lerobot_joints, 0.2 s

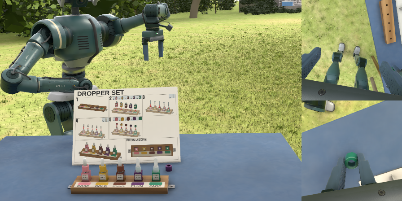R joints 28 61 -63 126 51 -82 126, 296 -243 50, 1 0 -100, 91 41 1, 23. L joints 108 23 -95 91 -73 92 -112, 461 62 350, 0 0 -100, 0 -100 0, 110. Torso joints 476. Base. Camera 1512 -1433 612, -57 78 -25, 82 58 -4
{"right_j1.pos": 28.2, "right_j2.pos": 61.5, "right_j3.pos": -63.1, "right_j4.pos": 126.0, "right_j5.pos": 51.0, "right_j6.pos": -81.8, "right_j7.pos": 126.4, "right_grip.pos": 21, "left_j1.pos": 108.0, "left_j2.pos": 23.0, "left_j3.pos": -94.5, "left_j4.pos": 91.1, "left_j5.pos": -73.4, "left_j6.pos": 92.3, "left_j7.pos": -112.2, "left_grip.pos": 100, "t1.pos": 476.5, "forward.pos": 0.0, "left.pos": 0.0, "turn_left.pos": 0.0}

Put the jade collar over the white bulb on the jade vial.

{"right_j1.pos": 29.1, "right_j2.pos": 71.0, "right_j3.pos": -61.5, "right_j4.pos": 130.2, "right_j5.pos": 56.4, "right_j6.pos": -78.8, "right_j7.pos": 113.7, "right_grip.pos": 12, "left_j1.pos": 108.0, "left_j2.pos": 23.0, "left_j3.pos": -94.5, "left_j4.pos": 91.1, "left_j5.pos": -73.4, "left_j6.pos": 92.3, "left_j7.pos": -112.2, "left_grip.pos": 100, "t1.pos": 476.5, "forward.pos": 0.2, "left.pos": 0.1, "turn_left.pos": 0.0}
